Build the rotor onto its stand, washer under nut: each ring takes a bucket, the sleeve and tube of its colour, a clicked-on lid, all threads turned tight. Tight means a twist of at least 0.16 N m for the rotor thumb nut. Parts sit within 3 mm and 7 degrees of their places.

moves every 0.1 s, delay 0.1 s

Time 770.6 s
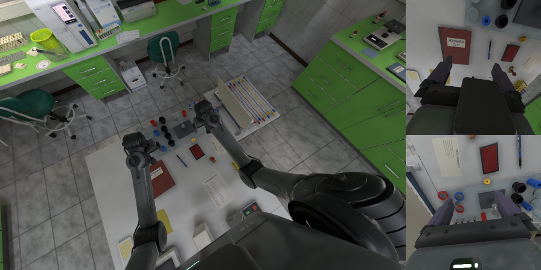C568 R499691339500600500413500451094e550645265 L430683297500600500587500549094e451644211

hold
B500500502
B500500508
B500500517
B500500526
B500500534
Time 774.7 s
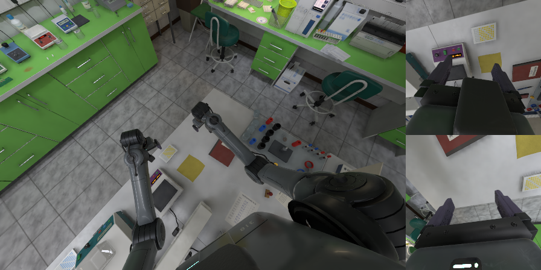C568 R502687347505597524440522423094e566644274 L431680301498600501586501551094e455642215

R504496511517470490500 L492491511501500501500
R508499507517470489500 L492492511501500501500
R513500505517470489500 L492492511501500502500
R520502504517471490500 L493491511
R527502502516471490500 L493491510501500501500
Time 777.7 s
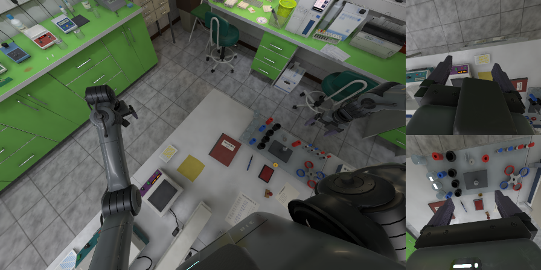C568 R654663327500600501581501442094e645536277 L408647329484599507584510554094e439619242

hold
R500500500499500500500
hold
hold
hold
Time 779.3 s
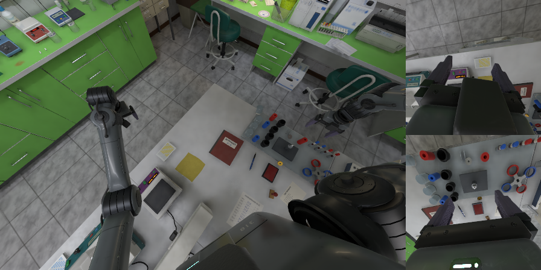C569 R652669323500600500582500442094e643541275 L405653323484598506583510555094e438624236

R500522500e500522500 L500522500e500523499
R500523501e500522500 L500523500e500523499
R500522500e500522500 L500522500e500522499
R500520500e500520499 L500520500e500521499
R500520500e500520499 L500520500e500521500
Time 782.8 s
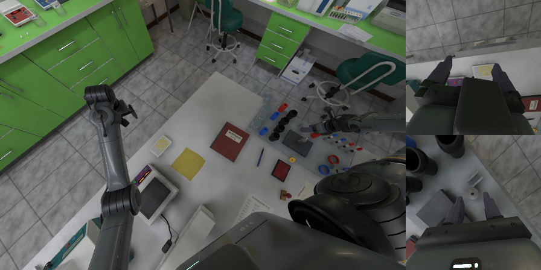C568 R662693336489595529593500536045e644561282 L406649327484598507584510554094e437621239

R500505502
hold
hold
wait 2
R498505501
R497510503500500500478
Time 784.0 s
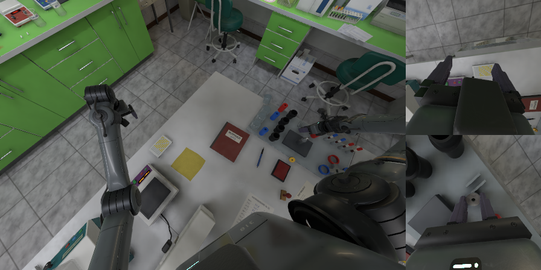C568 R661699338489595529593500536031e643568285 L406649327484599507584510554094e437621239

hold
R500502500500500500490
R500501501
R499497502
R499494504499501499500
R500494505497504499500
R500496505494507499500
R499499507491509498500
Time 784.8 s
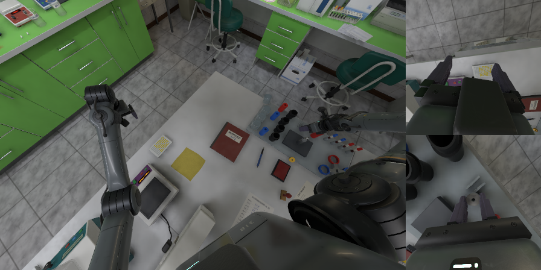C568 R660698339490596528594500533031e643567285 L406649327484599507584510554094e437621239

R499500510489511498500
R499500512489512498500
R499500511489512498500
R498500509490511498500
R498500507492509498500
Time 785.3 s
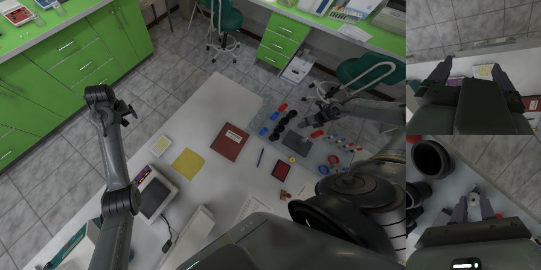C568 R660697344497599511599501513031e641572288 L406649327484598507584510554094e437621239

R499502505494507498500
R499504505495505499500
R499506503
R499508502
R499510501
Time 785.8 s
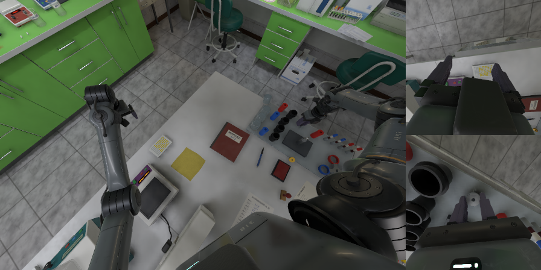C568 R659698347500600500600500501031e636581293 L406649327484598507584510554094e437621239

R499511500
hold
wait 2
R499505500
R499501500500499500515
R500500500
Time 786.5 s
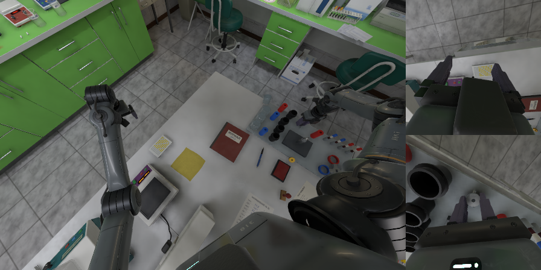C568 R659699347500600500600500501031e635582293 L406649327484599507584510554094e437621239

hold
R500499500
hold
hold
hold
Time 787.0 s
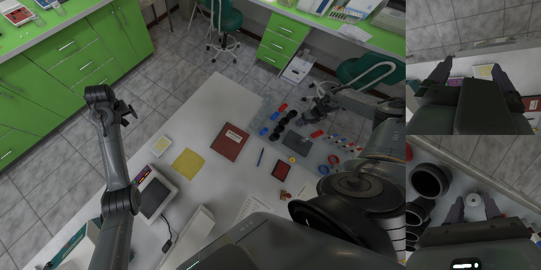C568 R659698347500600500600500502046e636581293 L406649327484598507584510554094e437621239

R500494500
R501486499
R503475495
R504468490
R507471485
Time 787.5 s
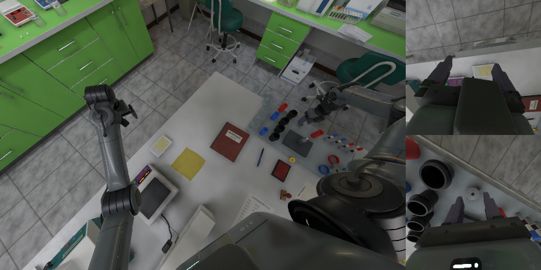C568 R660690346500600500600500502046e638576291 L406649327484599507584510554094e437621239

R508479481500500500527
R507487480500496500500
R508492479500491500500
R512496470500488500500e507482485
R517498459500487500500
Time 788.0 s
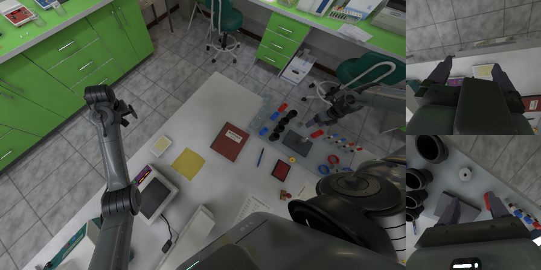C568 R665681333501600500599499513073e644559281 L406649327484599507584510554094e437621239

R520500453500488501500
R521500451500488501500
R520500452500488500500
R520501451500488500500
R520501451500488500500
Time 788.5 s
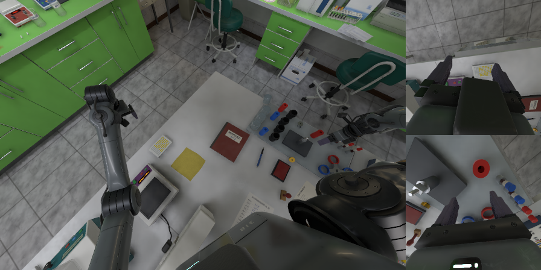C568 R676681306501600500593499536073e646548274 L406649327484599507584510554094e437621239

R520500451500488500500
R519500453500488500500e502495492
R518500456500489500500e503498491
R515501462500490500500
R513502470500491500500
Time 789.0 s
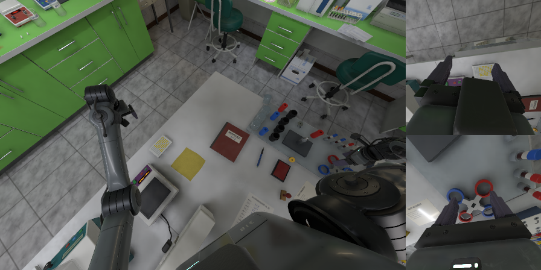C568 R686682284501600500584499554073e647546270 L406649327484599507584510554094e437621239

R510505478499493500500
R507509483499496500500
R505516487500498500500
R504522490
R502519495
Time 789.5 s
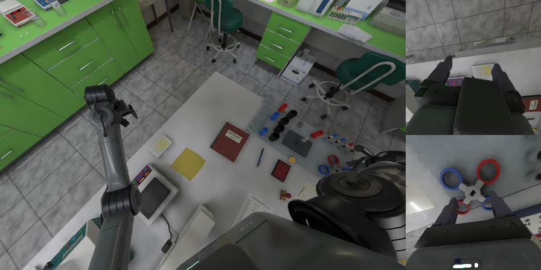C568 R690687273500600500579500562073e648551271 L406649327484599507584510554094e437621239

R500512499
R500505501
hold
hold
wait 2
R500505500
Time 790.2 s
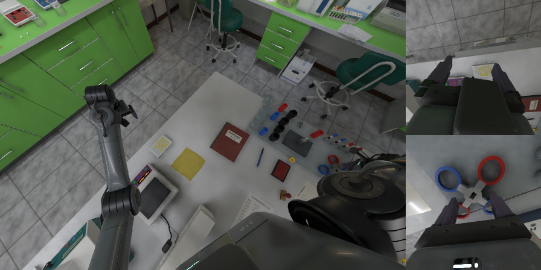C568 R690692272501600500579500562073e648557273 L406649327484598507584510554094e437621239

R501510500e498513508
R500514500e496519513
R500516499500500500471e495522515
R499513500e496519511
R500509500
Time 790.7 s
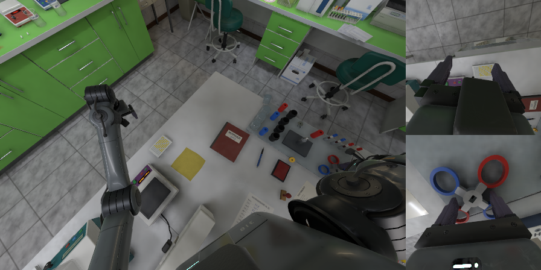C568 R691697272500600500579500562073e646565278 L406649327484598507584510554094e437621239

R500504501
hold
hold
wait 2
R500499500
R500494500
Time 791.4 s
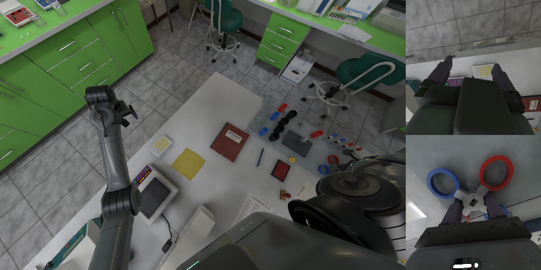C569 R687704271501600500579500561053e642573278 L402654325484599507584510554094e433625238

R500486501e502484497 Le500501500
R497477504e502473494
R493472507500501500500e501466493
R491477510500506501500e500471493
R491486510500514501500e500481494
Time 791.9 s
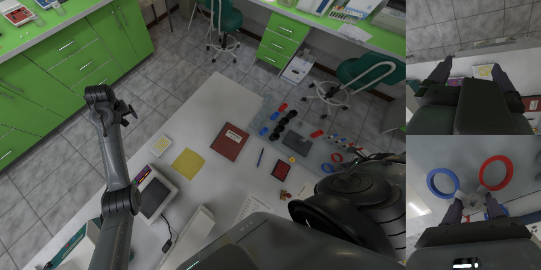C568 R689691274501600500579499561053e646557277 L406649327484598507584510554094e437621239

R488490512500523500500e500483493
R484488515500531500500e500480490
R477485523500537500500e500478488
R472483528500541500500
R469482530500542500500
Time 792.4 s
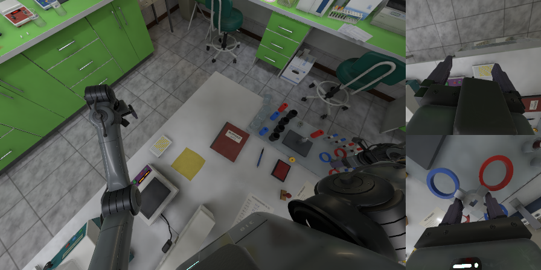C568 R680684282500600500599499517053e646545272 L406649327484598507584510554094e437621239

R468482530500543500500
R468482530500543501500
R469483531501543501500
R469483531500543500500
R470483529500541500500e503501491
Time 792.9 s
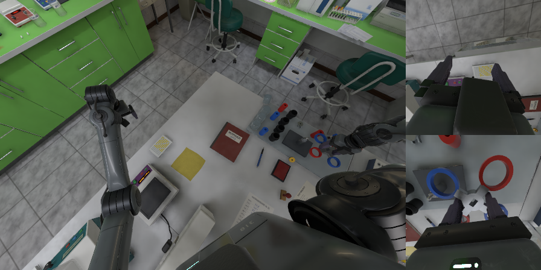C568 R661674300500600500574500433053e646537266 L406649327484598507584510554094e437621239

R473484526500537500500
R478487521500532500500
R485492515500527501500
R490496511500523501500
R491503508500514500500
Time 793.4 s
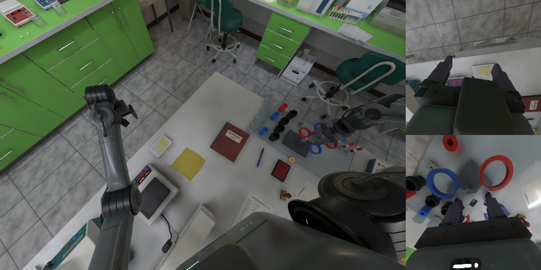C568 R649667312500600500521500402053e647539264 L406649327484598507584510554094e437621239

R491509508
R495511506
R499509502
hold
hold
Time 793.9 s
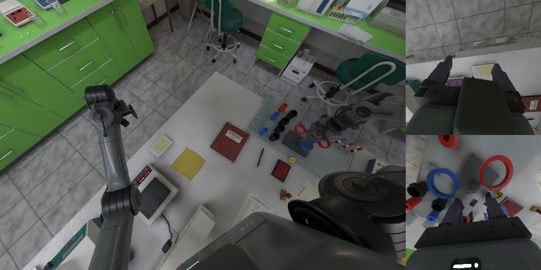C568 R646671315500600500513500401053e647543267 L406649327484598507584510554094e437621239

hold
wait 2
R500500501
R500502501
R499504500500501501500
R500505500
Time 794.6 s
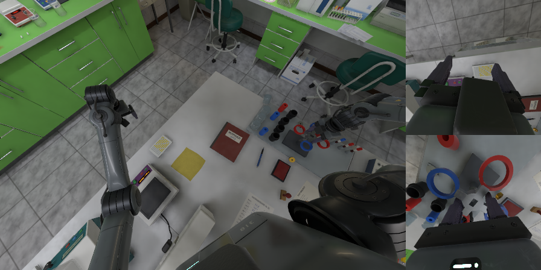C568 R646672315500600500513500401053e647543268 L406649327484598507584510554094e437621239

R500504500
R501504500
R501504500
R500505500
R500505500
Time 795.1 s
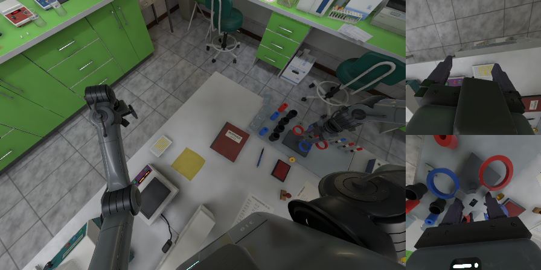C568 R646675315499600500512500401053e647545269 L406649327484598507584510554094e437621239

R500504500
R500504500
R500504500
R500505500
R501505500
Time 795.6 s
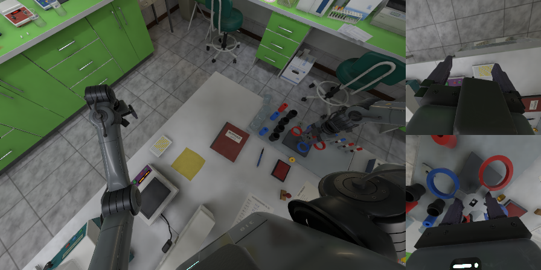C568 R646678315499600500512500401053e647547271 L406649327484598507584510554094e437621239

R500505500
R500504501
R500504501
R500504500
R500504500
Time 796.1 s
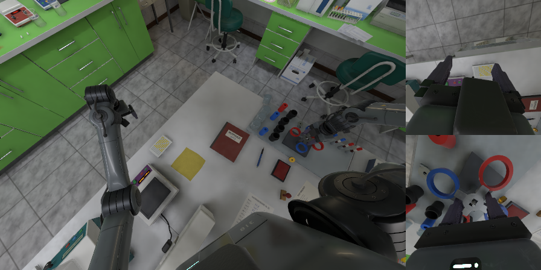C568 R646681315499600500512500401053e647549272 L406649327484598507584510554094e437621239

R500503500
hold
R500500500
hold
hold
R500500500500500500519
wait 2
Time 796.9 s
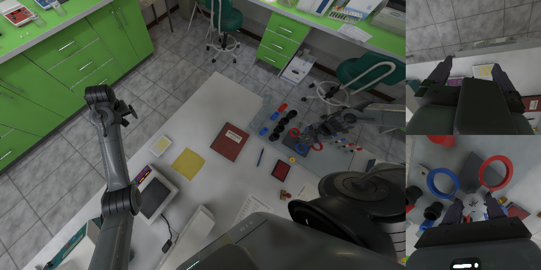C568 R646682315499600500512500401054e647550273 L406649327484599507584510554094e437621239

hold
hold
R500499500
R500493500
R501486501
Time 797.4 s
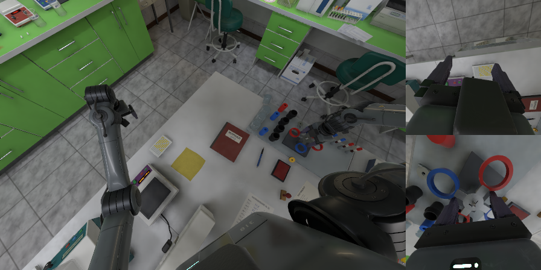C568 R646682315499600500512500401072e647550273 L406649327484598507584510554094e437621239

R502477506
R504470511500500500473
R507472517500503500500
R509479522500506500500
R512484532500509500500e500511508
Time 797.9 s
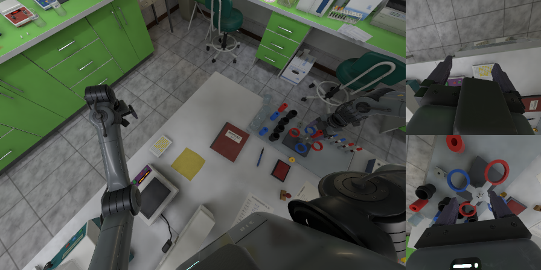C568 R649669320499600500509500400072e647544269 L406649327484599507584510554094e437621239

R516488542500511500500
R518496546500512499500
R518506544500513499500
R513521535500509500500
R509535523
